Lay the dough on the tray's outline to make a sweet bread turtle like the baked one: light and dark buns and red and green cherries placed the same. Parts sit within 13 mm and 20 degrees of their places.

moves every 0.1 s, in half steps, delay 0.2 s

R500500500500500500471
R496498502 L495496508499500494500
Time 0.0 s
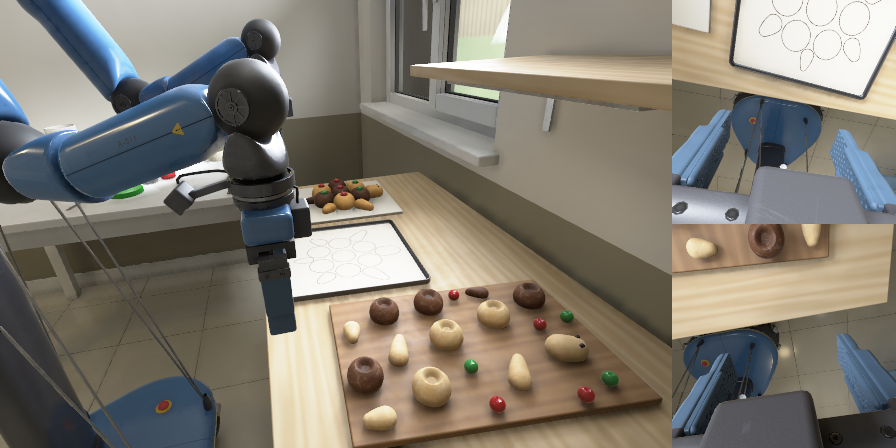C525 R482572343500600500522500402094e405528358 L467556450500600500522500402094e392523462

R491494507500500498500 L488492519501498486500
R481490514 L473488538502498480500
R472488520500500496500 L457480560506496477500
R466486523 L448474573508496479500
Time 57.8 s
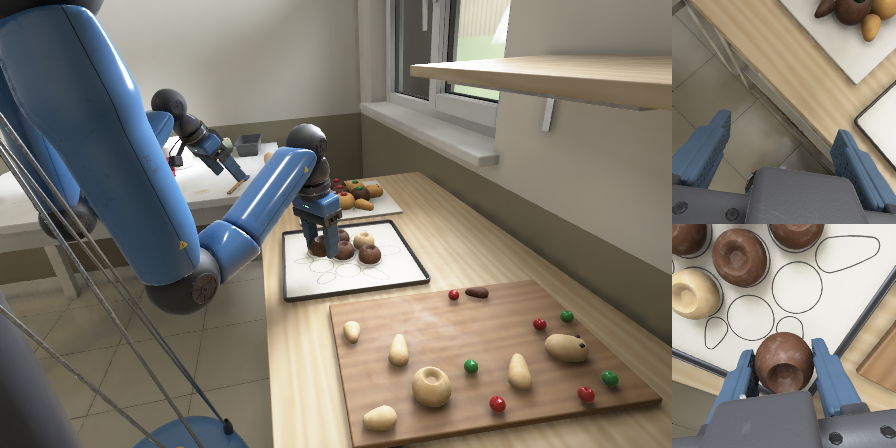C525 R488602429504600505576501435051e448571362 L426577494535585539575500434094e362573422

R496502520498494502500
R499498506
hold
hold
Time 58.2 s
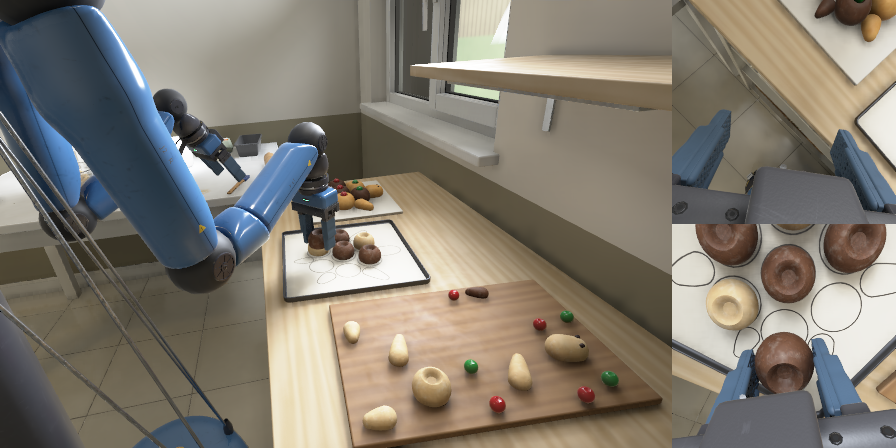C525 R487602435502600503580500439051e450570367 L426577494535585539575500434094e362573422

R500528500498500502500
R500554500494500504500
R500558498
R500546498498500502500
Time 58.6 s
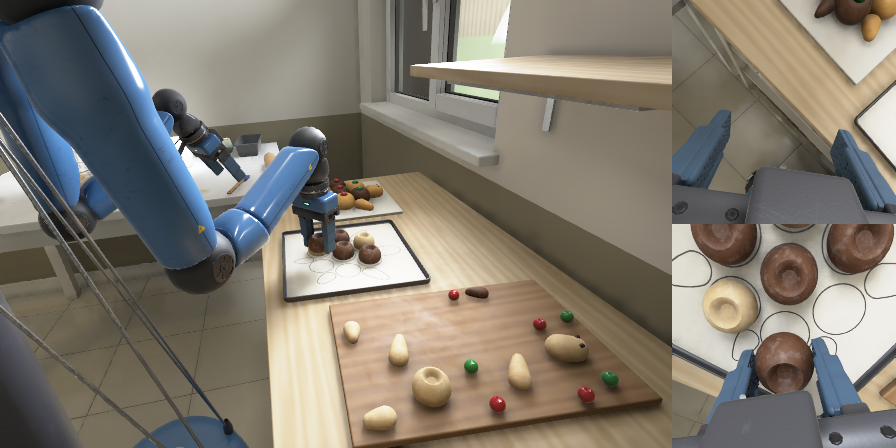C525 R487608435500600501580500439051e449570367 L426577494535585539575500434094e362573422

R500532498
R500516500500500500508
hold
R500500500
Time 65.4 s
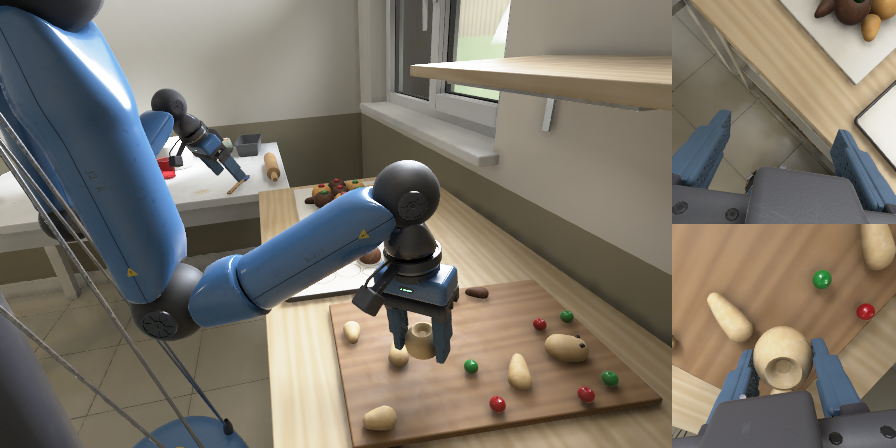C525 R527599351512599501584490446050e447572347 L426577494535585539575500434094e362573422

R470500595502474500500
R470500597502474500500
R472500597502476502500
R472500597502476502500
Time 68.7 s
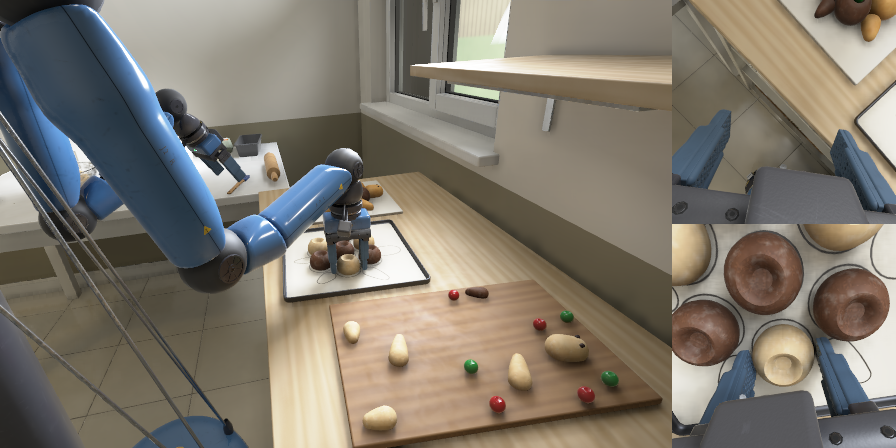C525 R503613428500600500599500514058e454569367 L426577494535585539575500434094e362573422

R519442484508514495500
R538454471508524495500
R556476453504536498500
R571492442500546502500
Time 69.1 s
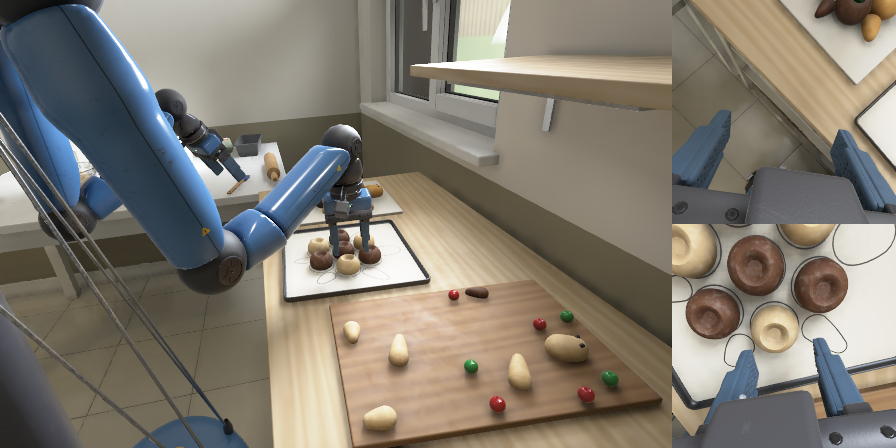C525 R506602426504600505600496507053e454569366 L426577494535585539575500434094e362573422

R577500437498550504500
R577500437498552502500
R577500437498552502500
R577498435496550504500
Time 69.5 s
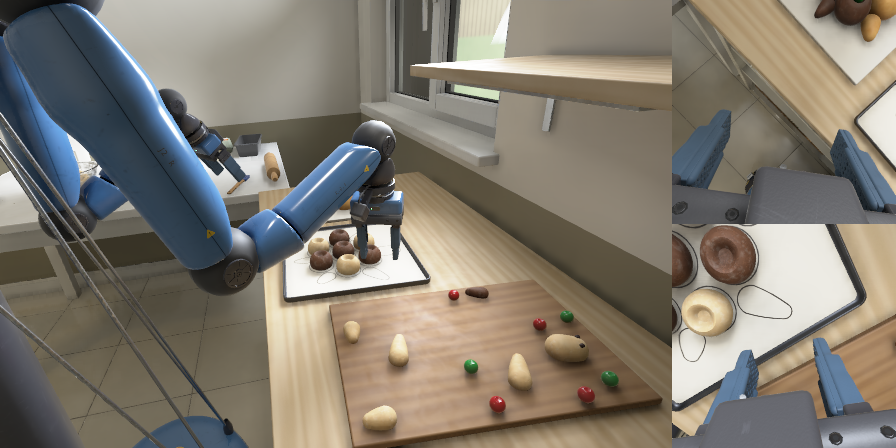C525 R521600413504600504596497472053e459569364 L426577494535585539575500434094e362573422

R577498435497550506500
R577500437496552504500
R577500437496552504500
R575498438498550502500
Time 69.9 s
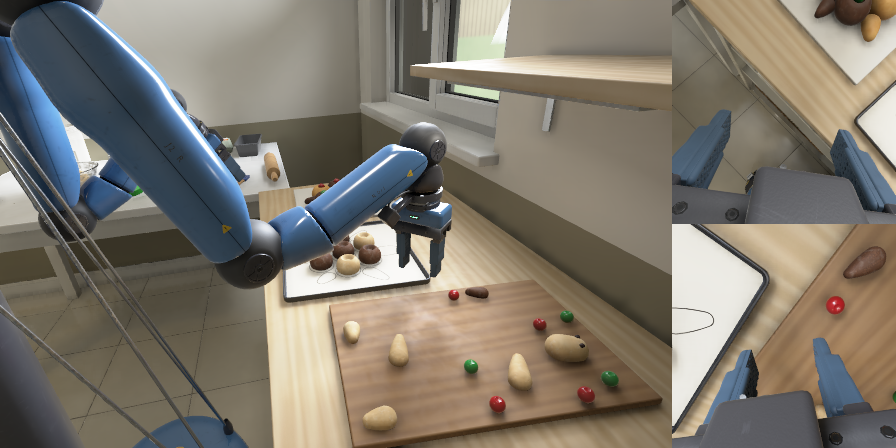C525 R538600399501600501578500437053e469566363 L426577494535585539575500434094e362573422

R575498438500550500500
R577500435500552498500
R577500435500552498500
R577500437500550500500
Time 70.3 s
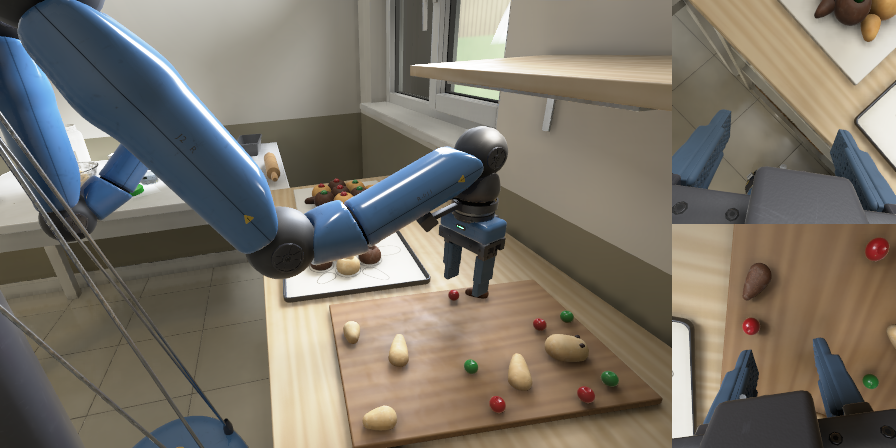C525 R558600383500600500542500409053e484559360 L426577494535585539575500434094e362573422

R577504437500550500500
R577508437498550498500
R575510440498550498500
R570510444500546498500
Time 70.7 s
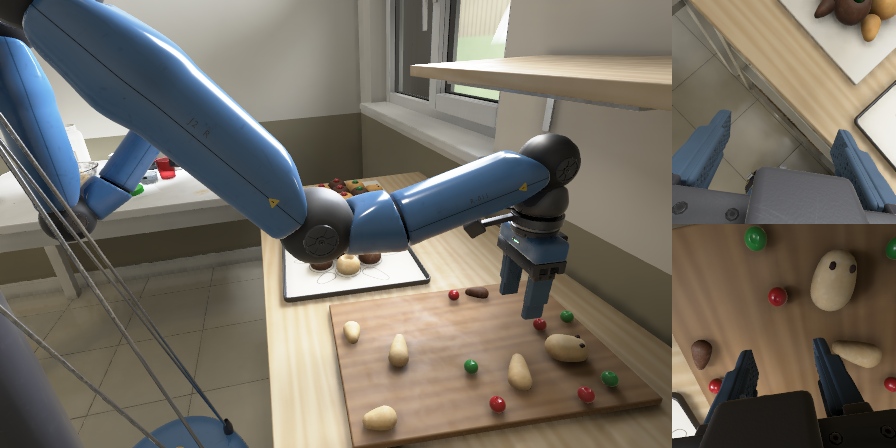C525 R575601369499600500504500400053e497551356 L426577494535585539575500434094e362573422

R553508457500534498500
R532506473500522498500
R515502489500510498500
R504500498
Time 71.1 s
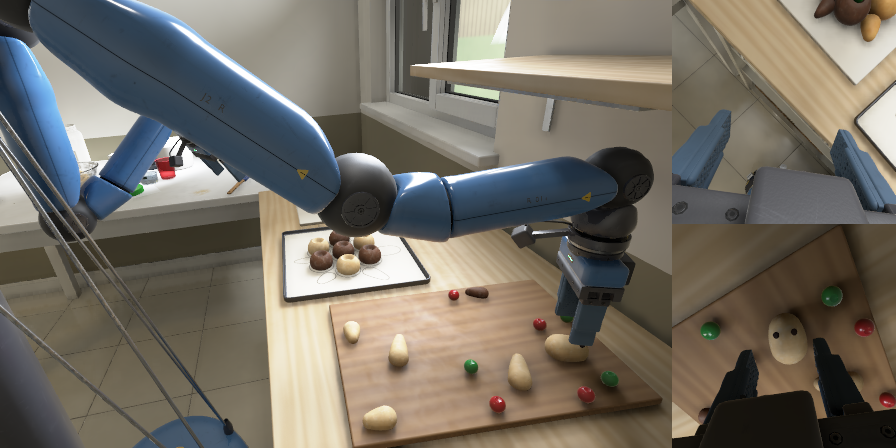C525 R587603359500600500477500403053e507541352 L426577494535585539575500434094e362573422

R500498502500500500500
hold
hold
R500522500500496500500
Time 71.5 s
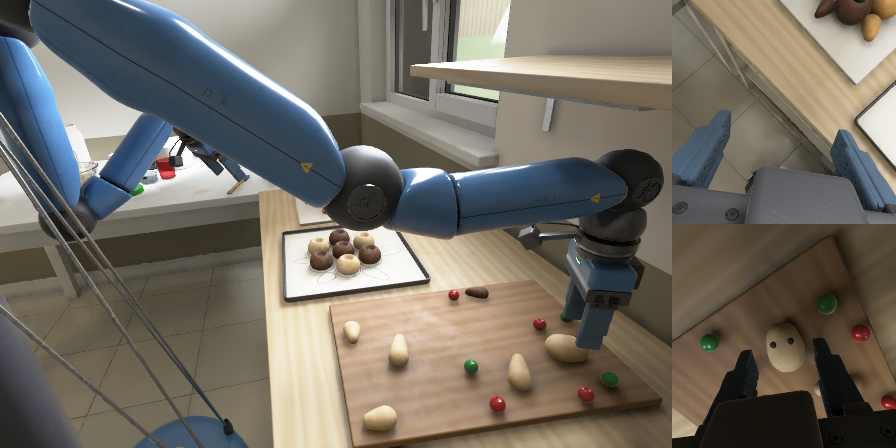C525 R587603359500600500476500403053e508540352 L426577494535585539575500434094e362573422

R500544500500492500500
R498546500
R500538502500498498490
R500524502
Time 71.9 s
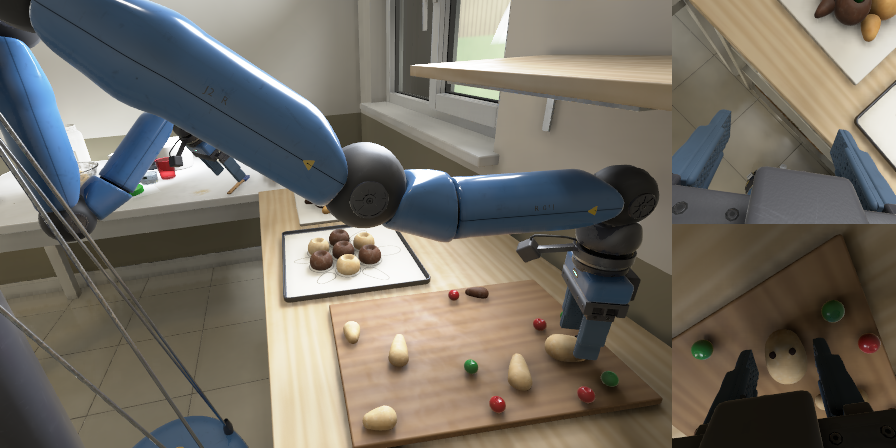C525 R587609359499600500479500402053e509539352 L426577494535585539575500434094e362573422

R500512500
hold
hold
hold
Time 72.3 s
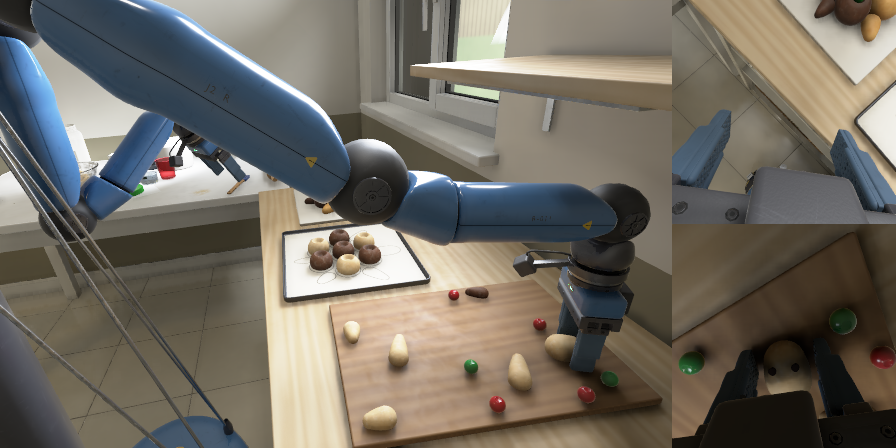C525 R587614359500600500479500402043e509538353 L426577494535585539575500434094e362573422

hold
hold
hold
R498500500500500500497
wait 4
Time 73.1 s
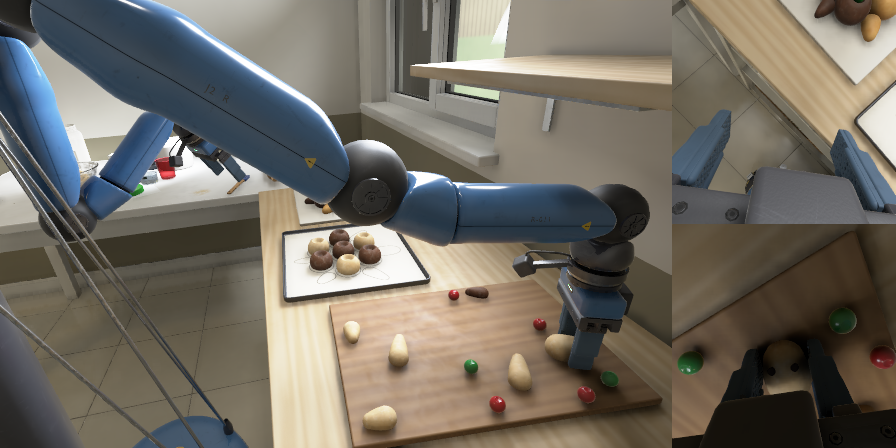C525 R587614359500600500479500402043e509539353 L426577494535585539575500434094e362573422

hold
R500500500500500500497
hold
hold
hold
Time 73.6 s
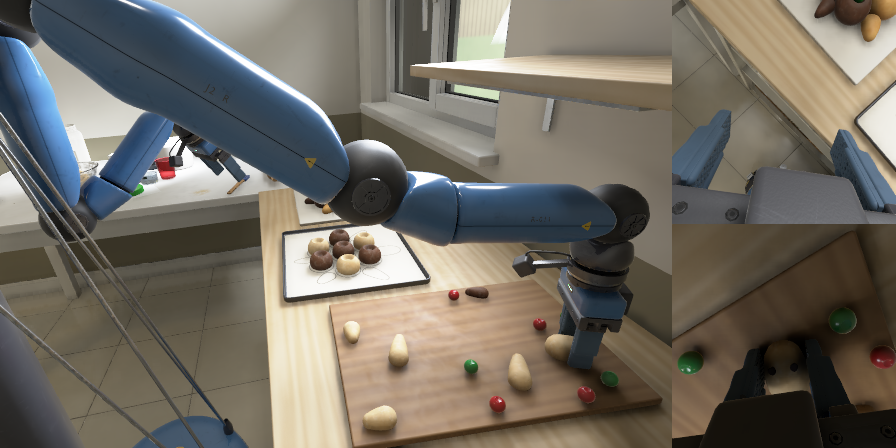C525 R587614359500600500479500402039e509538352 L426577494535585539575500434094e362573422

R500482500
R500464500
R498448502
R493440509500498502500
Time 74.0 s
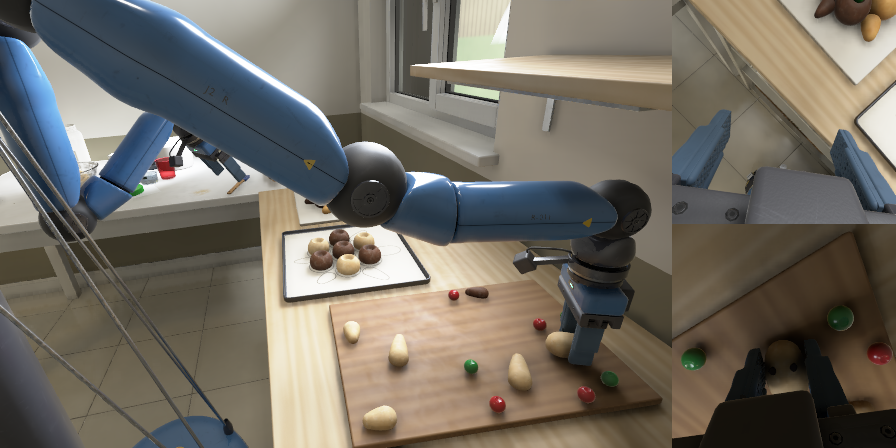C525 R587612359500600500479500402038e509539352 L426577494535585539575500434094e362573422

R480448530500496502500
R466464553500494500500
R454484572500492500500
R447494587500490500500
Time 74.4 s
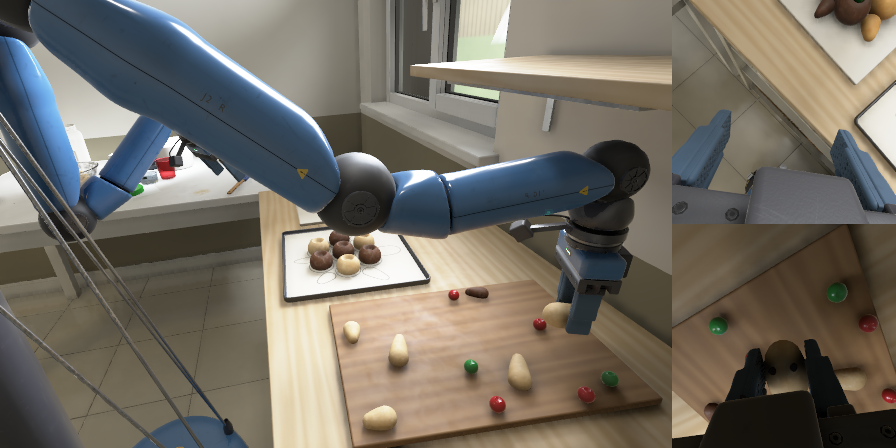C525 R583600366500600500482500402038e504544355 L426577494535585539575500434094e362573422

R443500591500490500500
R441500591500490502500
R441500589500490502500
R443500589500490500500
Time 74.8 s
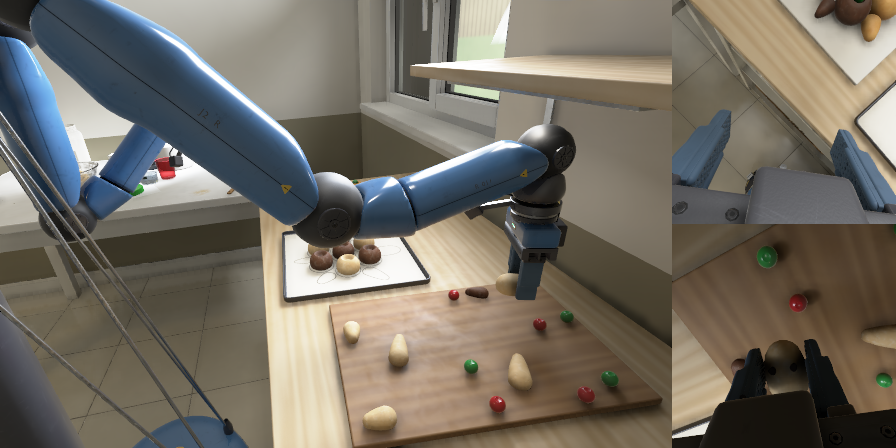C525 R571599385500600500490500401038e495551363 L426577494535585539575500434094e362573422

R443500591500490500500
R443498591500490500500
R443500591502490500500
R443500589502490502500
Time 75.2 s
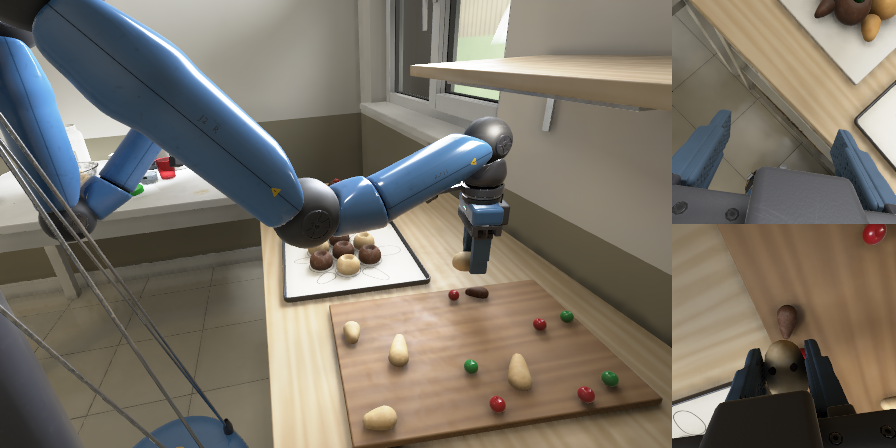C525 R560599403500600499497499400038e489554369 L426577494535585539575500434094e362573422

R441500589500490502500
R443502591500490500500
R443504591500490500500
R443508589502490500500
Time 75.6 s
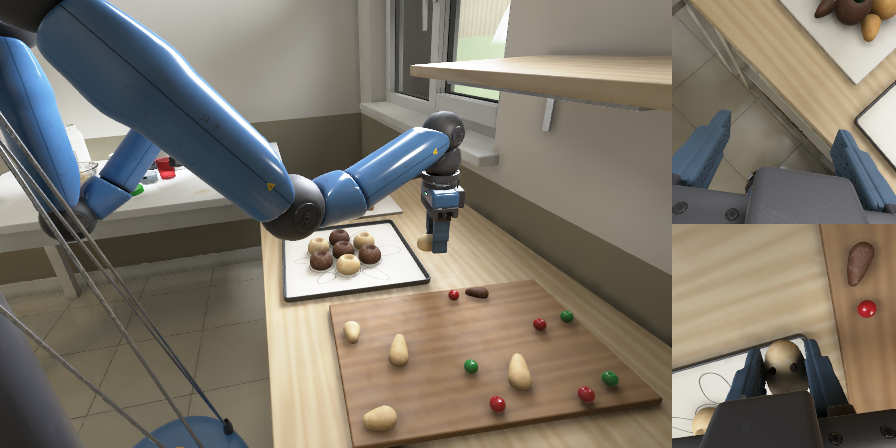C525 R547599423500600500504500400038e483555377 L426577494535585539575500434094e362573422

R445510587502490500500
R449510583500490500500
R461508563
R475506538502496500500
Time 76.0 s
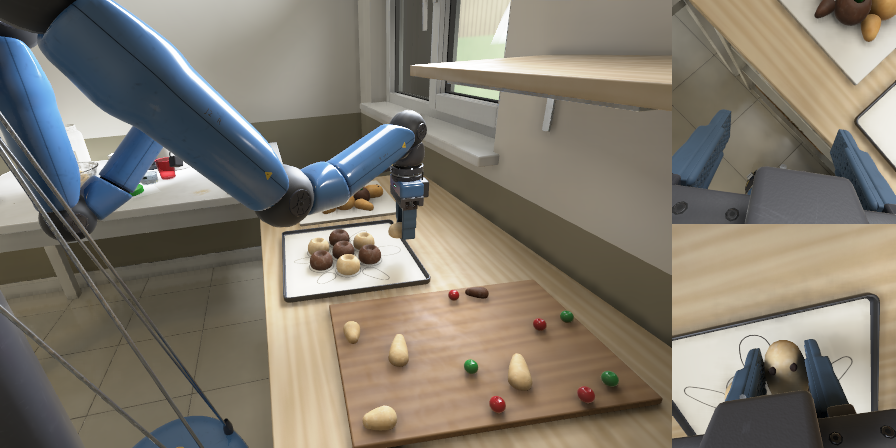C525 R535601443501600500512500401038e479553386 L426577494535585539575500434094e362573422

R487502517
hold
R500500498500500502500
hold
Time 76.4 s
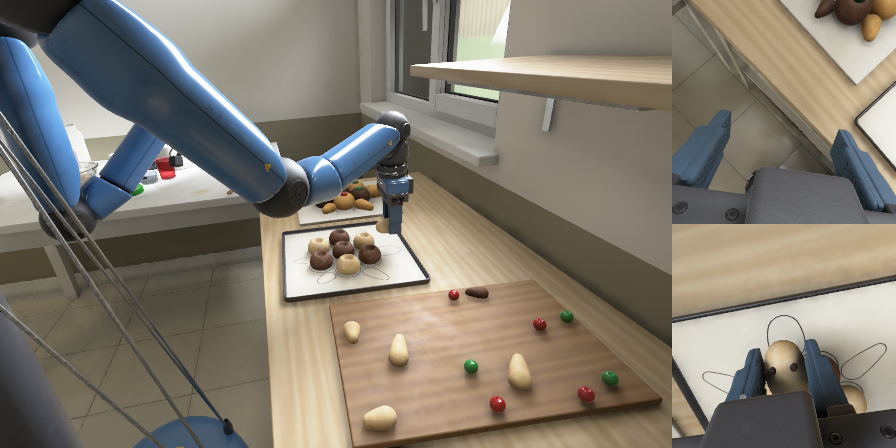C525 R530602450501600500515500401038e477552390 L426577494535585539575500434094e362573422

hold
R500526500
R500552500
R500556500
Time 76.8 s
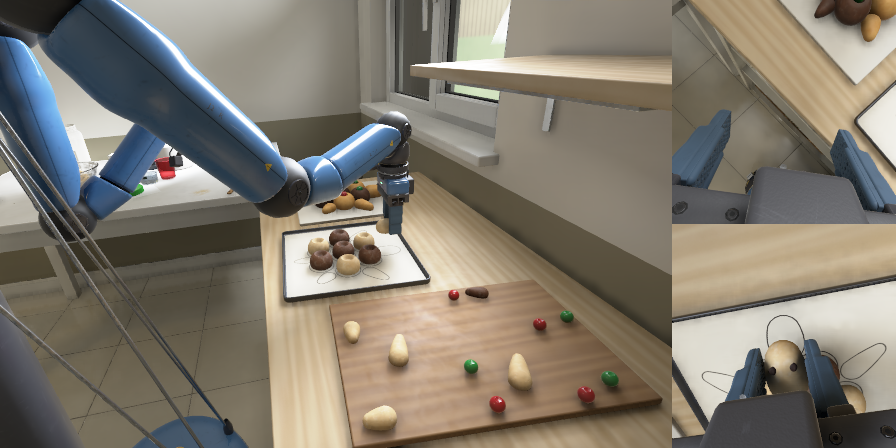C525 R530603450500600500515500401038e477551390 L426577494535585539575500434094e362573422

R500546500
R500532500
R498516500500500498508
R498504500
